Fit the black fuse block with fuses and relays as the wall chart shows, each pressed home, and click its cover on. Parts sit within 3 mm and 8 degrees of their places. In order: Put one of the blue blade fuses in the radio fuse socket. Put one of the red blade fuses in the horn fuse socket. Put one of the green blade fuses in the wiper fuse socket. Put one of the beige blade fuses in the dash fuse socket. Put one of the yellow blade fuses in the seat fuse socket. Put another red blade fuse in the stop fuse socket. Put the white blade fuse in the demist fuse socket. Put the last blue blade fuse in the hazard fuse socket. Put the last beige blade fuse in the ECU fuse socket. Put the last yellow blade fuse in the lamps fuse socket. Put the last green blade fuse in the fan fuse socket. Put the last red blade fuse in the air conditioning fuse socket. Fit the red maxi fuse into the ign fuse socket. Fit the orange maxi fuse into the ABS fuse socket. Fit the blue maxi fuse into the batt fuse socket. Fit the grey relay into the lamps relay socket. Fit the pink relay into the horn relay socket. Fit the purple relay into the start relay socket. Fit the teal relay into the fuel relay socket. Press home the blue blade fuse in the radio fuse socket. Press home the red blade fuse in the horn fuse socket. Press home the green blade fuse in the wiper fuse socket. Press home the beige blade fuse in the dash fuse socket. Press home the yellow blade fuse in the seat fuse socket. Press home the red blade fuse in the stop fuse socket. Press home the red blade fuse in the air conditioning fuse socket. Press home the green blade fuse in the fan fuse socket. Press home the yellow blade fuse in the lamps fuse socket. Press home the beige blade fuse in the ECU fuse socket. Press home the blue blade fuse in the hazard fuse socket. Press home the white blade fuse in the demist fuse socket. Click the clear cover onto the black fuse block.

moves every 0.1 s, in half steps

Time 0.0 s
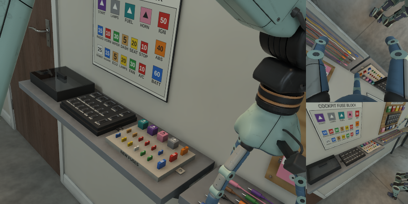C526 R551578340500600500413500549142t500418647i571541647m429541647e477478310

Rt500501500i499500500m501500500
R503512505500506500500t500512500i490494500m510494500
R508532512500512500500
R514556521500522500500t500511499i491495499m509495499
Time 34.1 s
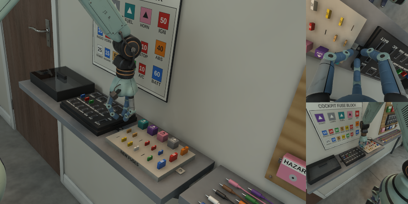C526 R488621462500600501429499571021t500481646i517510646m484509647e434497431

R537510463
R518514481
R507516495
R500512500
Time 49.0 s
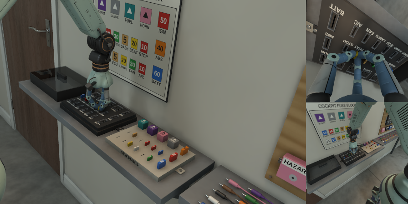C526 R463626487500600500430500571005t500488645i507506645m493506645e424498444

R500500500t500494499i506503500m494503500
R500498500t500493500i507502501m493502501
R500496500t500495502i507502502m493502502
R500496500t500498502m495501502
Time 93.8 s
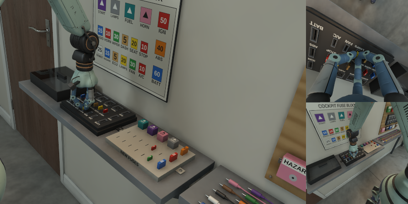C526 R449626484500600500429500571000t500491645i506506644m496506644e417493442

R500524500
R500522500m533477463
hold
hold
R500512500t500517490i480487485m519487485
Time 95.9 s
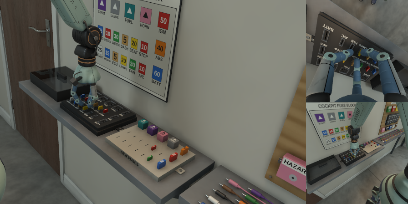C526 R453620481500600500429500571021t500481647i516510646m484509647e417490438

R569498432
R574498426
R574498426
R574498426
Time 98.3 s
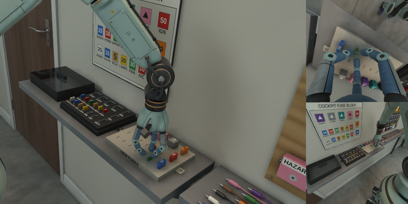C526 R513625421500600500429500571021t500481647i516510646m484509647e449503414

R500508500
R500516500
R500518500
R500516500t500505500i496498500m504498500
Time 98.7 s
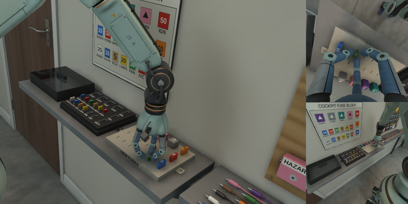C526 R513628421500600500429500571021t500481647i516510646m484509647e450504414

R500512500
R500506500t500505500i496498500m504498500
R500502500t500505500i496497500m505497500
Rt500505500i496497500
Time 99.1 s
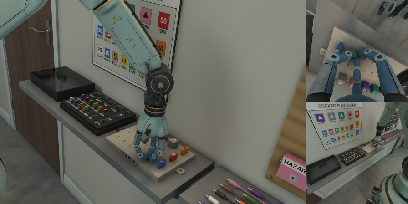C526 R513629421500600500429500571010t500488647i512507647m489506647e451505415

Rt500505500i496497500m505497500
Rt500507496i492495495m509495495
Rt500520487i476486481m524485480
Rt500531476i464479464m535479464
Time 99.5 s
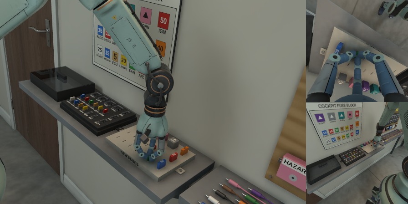C526 R513629421500600500429500571001t500490646i506505644m495505644e451505415

Rt500533473i466478463m534477462
R500498500t500531477i468479467m532479466
R500492500t500525483i473482476m527481474
R500480500t500523485i476483478m525483477
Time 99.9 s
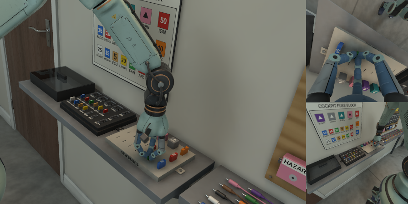C526 R513628421500600500429500571000t500491645i505506644m495506644e451504414

R498472503
R481476518
R462482538
R443486559
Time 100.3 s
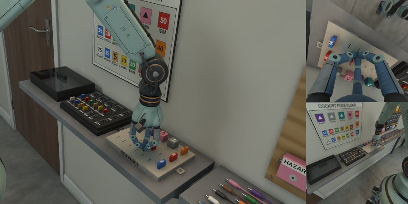C526 R507623427501600500430500571000t500491645i505506644m495506644e446500416

R428488571
R422490576
R422490579
R422492579t500525483i474482476m527481474
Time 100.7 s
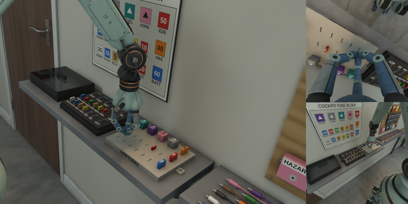C526 R490621444501600500429501571000t500491645i505506644m495506644e436494423

R420494577m526482475
R422496576m527481474
R423496577t500528480i471480471m530480470
R423498577t500527481i471481472
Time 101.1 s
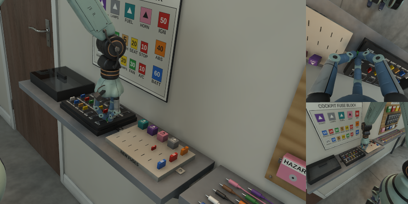C526 R473620460501600500430501571000t500491645i505506644m495506644e426491429

R423498577t500528480i471480471
R427500572t500530477i468479466m533478465
R432500566i468479467m532478465
R447502550i468479466
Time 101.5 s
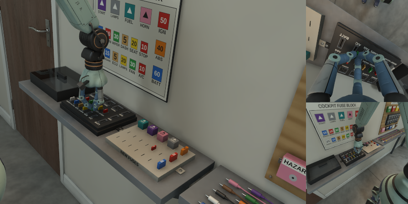C526 R458620475501600500429501571000t500491645i505506644m495506644e419490435

R465504534t500531475i467478464m534477462
R482510519t500530477i469479467m532478465
R495514506t500525483i474482475m527481474
R500514500t500523485i476483478m525482477
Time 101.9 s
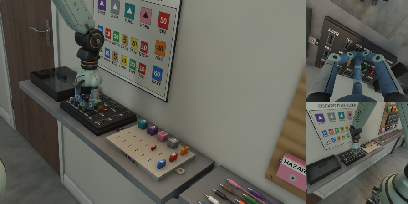C526 R455622479500600500429500571000t500491645i505506644m495506644e418491438

R501512498
R500508500
R500506500
hold
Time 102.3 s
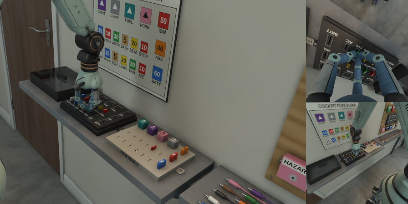C526 R455624479500600500429500571000t500491645i505506644m495506644e419492439

hold
hold
R500504500
R502508501
R502514501
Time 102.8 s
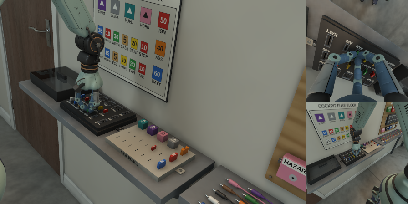C526 R455625479500600500429500571000t500491645i505506644m495506644e419493439

R500518500
R498522499t500525483i474482476m527481474
R498524499t500528480i471480471m530480470
R500522500t500530477i468479467m533478465
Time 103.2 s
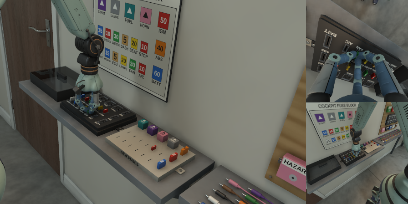C526 R455626479501600500429500571000t500491645i505506643m496506644e420493440

Rt500531475i467478464m534477462
Rm533477463
Rt500531476
R498518499t500524483i473482475m527482474
R498512499t500509495i490493493m511493493
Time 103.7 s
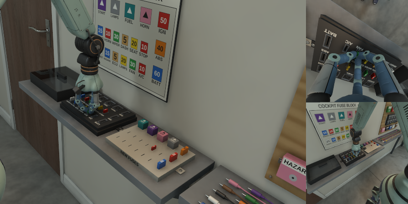C526 R455627479501600501430500571000t500491644i505506643m496506644e420494440

R498504499t500499500i501500500m499500500
R500500500t500497500i502502500m498502500
R500500500t500496500i504502500m496502500
R500498500t500494500i506502501m493502501
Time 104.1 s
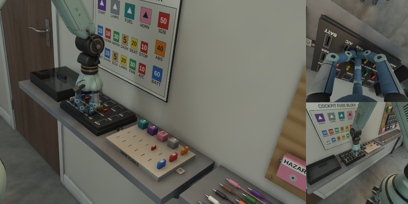C526 R455626479500600500429500571007t500487645i508508644m493508644e420493440

Rt500493501i507502502m492502502
R500496500t500496501i506501502
Rt500498501i504501502m496501501
R500494500m497500501
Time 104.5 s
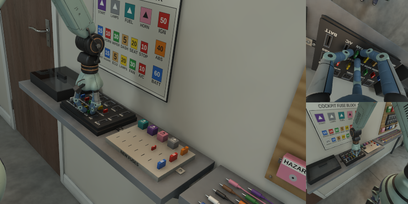C526 R455626479500600500429500571019t500481646i515509646m486509646e420493440

R500488500i502500501m498500501
R500482500
R500478500i501500500
R500482500
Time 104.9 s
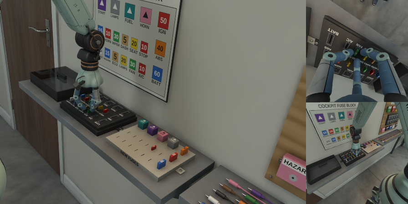C526 R455622479500600500429500571022t500481646i516509647m484509647e418491438

R502490497
R520494485
R541496471
R561496456
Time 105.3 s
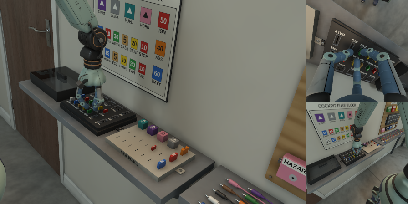C526 R459620476500600500429500571022t500481646i516509646m484509647e419491436

R576498446
R582498442
R582498442
R582498442
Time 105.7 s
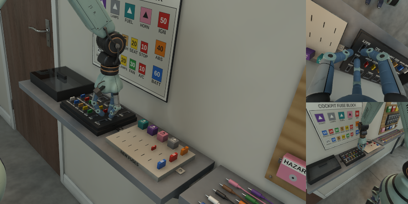C526 R476619464500600500429499571022t500481646i516509646m484509647e427492431

R580500441
R580502441
R582502442
R583504441
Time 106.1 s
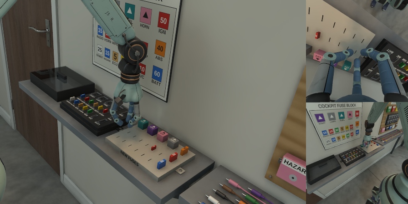C526 R494620451500600500429499571022t500481646i516509646m484509647e436496426

R579506443
R576506446
R570506451
R555506460
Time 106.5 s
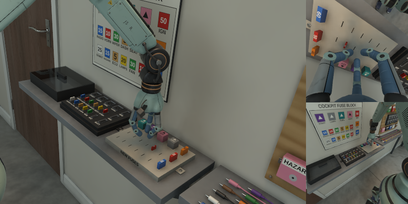C526 R510621439500600500429500571022t500481646i516509646m484509647e446502422

R540508473
R518512487
R505514497
R500514500
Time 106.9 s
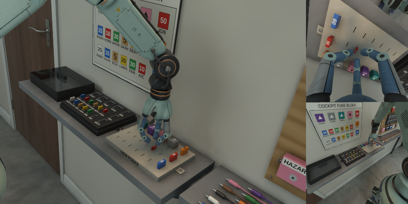C526 R516623435500600500429500571022t500481646i516509646m484509647e450505420

R500512500
hold
hold
hold
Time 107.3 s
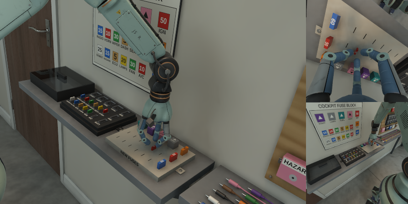C526 R516625435500600500429500571022t500481646i516509646m484509647e450506420

R499508502
R499518502
R500520500
R500516500t500504500i496498500m505497500
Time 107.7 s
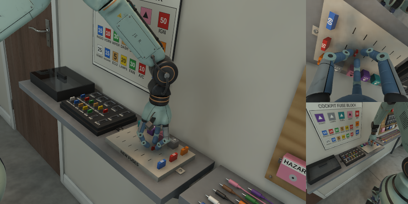C526 R516628436500600500429500571022t500481646i516509646m484509647e451507421

R500512500
R500506500t500504500i496498500m505497500
R500502500t500504500i496498500m505497499
Rt500504500i496498500m505497499
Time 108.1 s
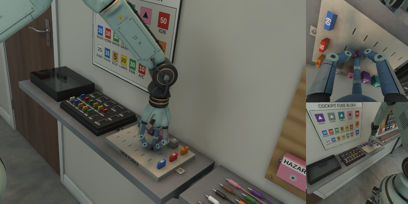C526 R516629436500600500429500571010t500486646i512507647m490506647e452508421

Rt500504500i496498500m505497500
Rt500501500i499499500m501500500
Rt500513493i483490489m516490489
Rt500526483i469481473m530482472
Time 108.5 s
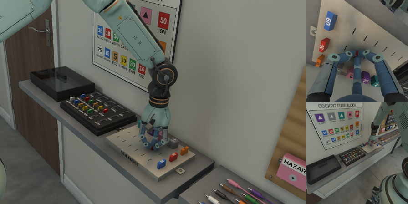C526 R516629436500600500429500571002t500488646i507505645m494505645e452508421

Rt500534473i463477459m536477458
R500498500i466479462m534478462
R500494500t500532475i466479462m535478461
R500480500
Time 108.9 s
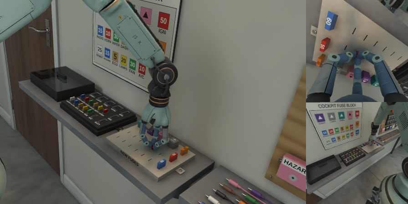C526 R516628436500600500429500571000t500490645i505505644m495505644e452508421

R496470502
R479474514
R456482529
R435486546
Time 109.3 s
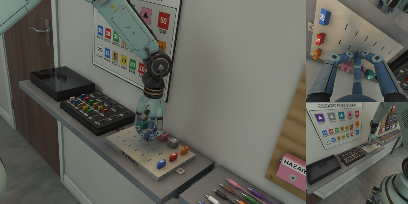C526 R509623440500600500429500571000t500490645i505505644m496505644e447503422

R419488556
R414490559
R411490560
R413492558
